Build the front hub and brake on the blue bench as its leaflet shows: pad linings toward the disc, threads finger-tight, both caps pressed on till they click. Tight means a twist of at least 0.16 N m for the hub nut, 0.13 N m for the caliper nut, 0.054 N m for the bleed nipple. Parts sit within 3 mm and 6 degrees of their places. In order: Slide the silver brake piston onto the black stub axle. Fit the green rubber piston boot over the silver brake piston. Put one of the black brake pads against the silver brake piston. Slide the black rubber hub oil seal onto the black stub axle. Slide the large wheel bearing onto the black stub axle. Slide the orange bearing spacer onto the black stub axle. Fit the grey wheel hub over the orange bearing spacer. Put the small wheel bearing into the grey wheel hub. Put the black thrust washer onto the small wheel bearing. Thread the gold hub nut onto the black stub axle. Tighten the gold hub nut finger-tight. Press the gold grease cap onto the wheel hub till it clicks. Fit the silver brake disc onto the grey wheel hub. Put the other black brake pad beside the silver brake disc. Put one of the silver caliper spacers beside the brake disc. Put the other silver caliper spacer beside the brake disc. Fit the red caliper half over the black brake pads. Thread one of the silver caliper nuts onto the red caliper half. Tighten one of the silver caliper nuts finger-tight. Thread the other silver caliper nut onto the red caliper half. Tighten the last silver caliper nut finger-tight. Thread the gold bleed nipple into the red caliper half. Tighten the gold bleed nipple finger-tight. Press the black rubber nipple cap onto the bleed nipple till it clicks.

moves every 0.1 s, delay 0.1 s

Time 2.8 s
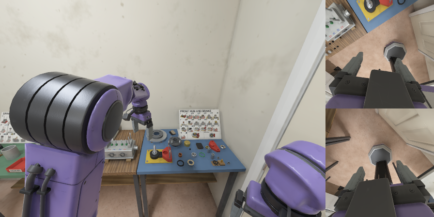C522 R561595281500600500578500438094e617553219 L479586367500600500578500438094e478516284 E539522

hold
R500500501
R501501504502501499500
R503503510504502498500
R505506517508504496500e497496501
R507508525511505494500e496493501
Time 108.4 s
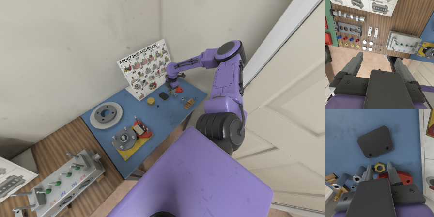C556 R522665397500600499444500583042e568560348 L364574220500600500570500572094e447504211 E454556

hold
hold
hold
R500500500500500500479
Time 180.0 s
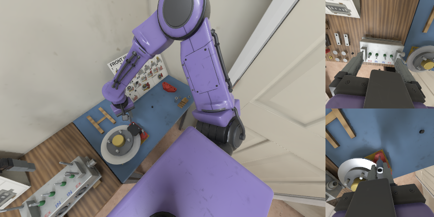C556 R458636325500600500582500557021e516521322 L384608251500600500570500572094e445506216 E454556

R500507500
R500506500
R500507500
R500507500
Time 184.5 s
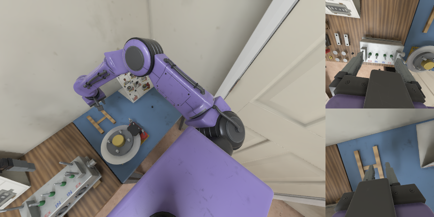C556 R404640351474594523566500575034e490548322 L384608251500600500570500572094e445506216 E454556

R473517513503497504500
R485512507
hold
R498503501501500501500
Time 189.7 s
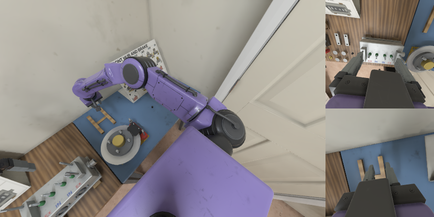C556 R398645355471593524564500577034e487558322 L384608251500600500570500572094e445506216 E454556

hold
hold
hold
R502493496499500499500
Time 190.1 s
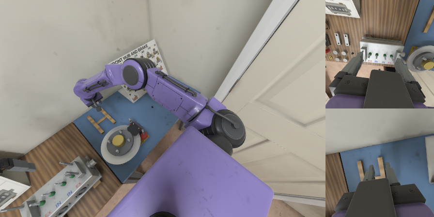C556 R398645355470592525564500577034e487558322 L384608251500600500570500572094e445506216 E454556

R505487489497500497500
R511486473495500494500
R517490457492500491500
R522497445491500489500
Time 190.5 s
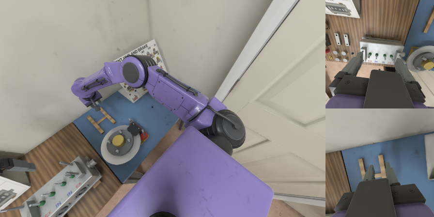C556 R400642350474594522564500576034e488552321 L384608251500600500570500572094e445506216 E454556

R524501441490500488500
R525505439489500487500e500489492
R525506439489500487500e499493493
R525508441489500487500
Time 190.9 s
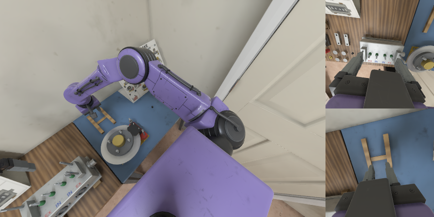C556 R407642331486598511565500576034e488547318 L384608251500600500570500572094e445506216 E454556

R523509446490500488500
R518510457493500491500
R512510470495500494500
R507507484
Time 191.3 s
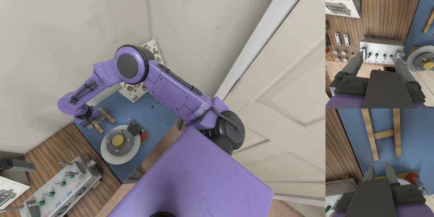C556 R414644314498600502565500576034e487546315 L384607251500600500570500572094e445506216 E454556

R503504493
hold
hold
hold
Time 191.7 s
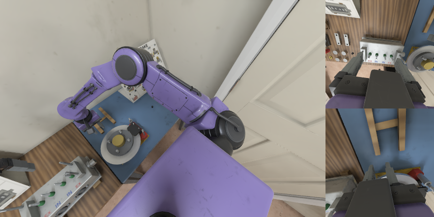C556 R415646312500600500565500576034e487546315 L384607251500600500570500572094e445506216 E454556

R498493504501500501500
R495487512503500503500
R489485528506500507500
R483488542508500509500
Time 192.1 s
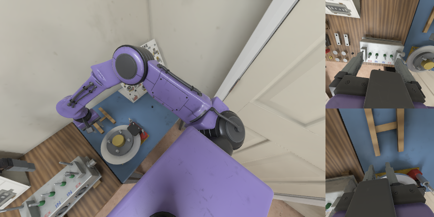C556 R414643315497600503565500576034e488545315 L384607251500600500570500572094e445506216 E454556

R478494554509500511500e504506511
R476498559510500512500e502511512
R475501561510500513500e501514512
R476502561511500513500e500516510
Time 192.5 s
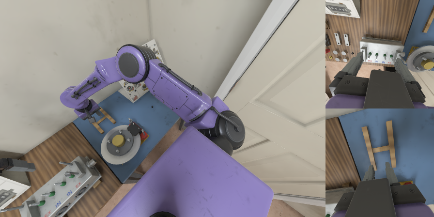C556 R406642333484598513565500576034e488548319 L384608251500600500570500572094e445506216 E454556

R477503559511500512500
R479505554510500511500
R483507542507500509500
R488509529505500506500
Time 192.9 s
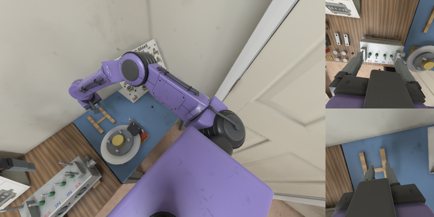C556 R399643351473593523565500576034e488554321 L384607251500600500570500572094e445506216 E454556

R493507516
hold
hold
hold
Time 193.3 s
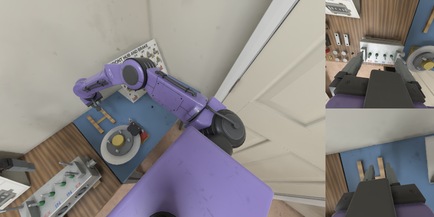C556 R398645355470592525565500576034e487557322 L384607251500600500570500572094e445506216 E454556

hold
R500489500
R500478500
R500463500
R501457499
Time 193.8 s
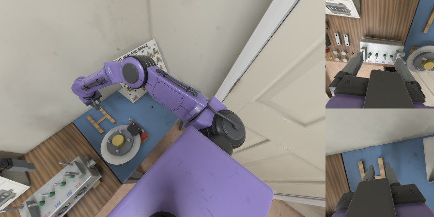C556 R398639355470592525565500576034e488554322 L384607251500600500570500572094e445506216 E454556

R501459499
R500469499
R500482500
hold
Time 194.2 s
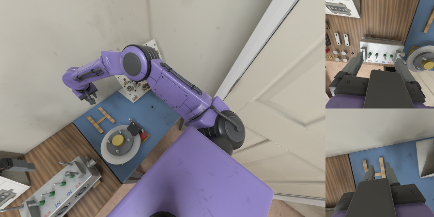C556 R397628355470592525565500576034e490547321 L384607251500600500570500572094e445506216 E454556

hold
hold
R500489500
R500478500
R500463500e508486501
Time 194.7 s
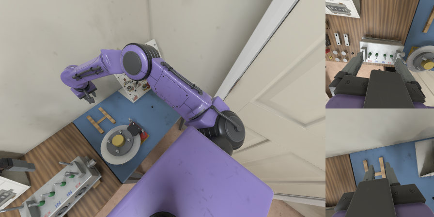C556 R398626355470592525565500576034e491546321 L384607251500600500570500572094e445506216 E454556

R500456500
R500460500
R500469500
R500483500
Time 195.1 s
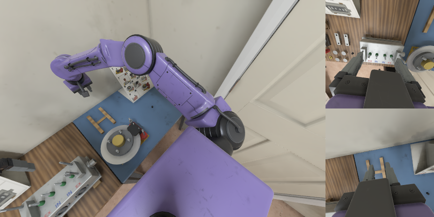C556 R397613355470592525565500576034e493541321 L384607251500600500570500572094e445506216 E454556

hold
R500498500
hold
hold
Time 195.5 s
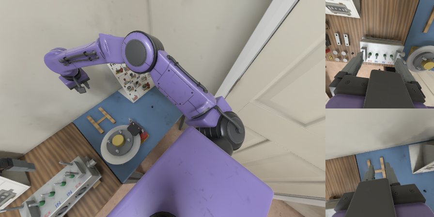C556 R398610355470592525565500576034e493541321 L384607251500600500570500572094e445506216 E454556

R507494501
R516489502499500499500
R535492506498500497500
R553501509497500496500
R565511511496500495500e546474521 L501499500
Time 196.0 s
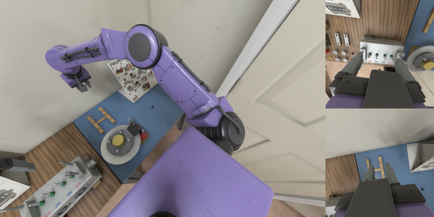C556 R404607356472593524565500576034e501534323 L384608251500600500570500572094e445506216 E454556

R570517511495500495500
R571520511495500495500
R571522511495500495500
R571522511496500495500
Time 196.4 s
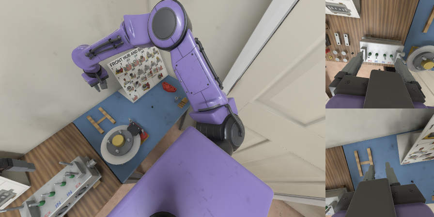C556 R426613360476595520564500576034e516528330 L384607251500600500570500572094e445506216 E454556

R571522510496500494500e548494516
R571521511496500494500
R571521511495500494500
R571522511495500494500
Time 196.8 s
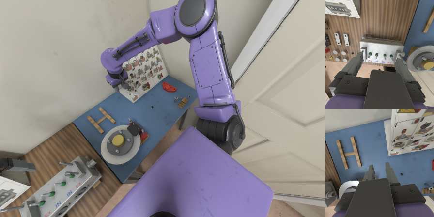C556 R449620363481597516564500577034e532526335 L384608251500600500570500572094e445506216 E454556

R571522511495500494500
R571521511496500495500e549507508
R571521511496500495500e550510506
R571521511496500495500e550512504
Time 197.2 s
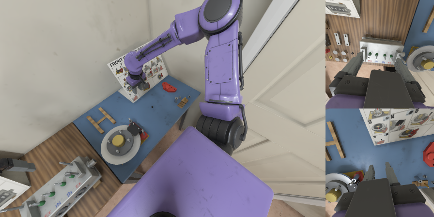C556 R472627367486598511564500577034e549528337 L384608251500600500570500572094e445506216 E454556

R571522511496500494500e548513502
R571522511496500494500
R572522511496500494500
R571521511496500494500
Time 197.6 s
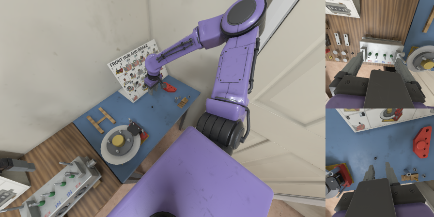C556 R495633371492599506564501577034e564532337 L384608251500600500570500572094e445506216 E454556

R571521511496500494500
R569522511496500494500e519499490
R565523510496500495500e504492491
R553521509e493488494
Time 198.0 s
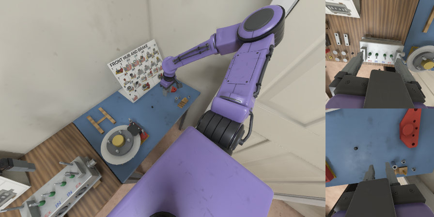C556 R518641374497600501564501577034e573533334 L384608251500600500570500572094e445506216 E454556

R538518507e491491498
R521511504
R510506502
hold
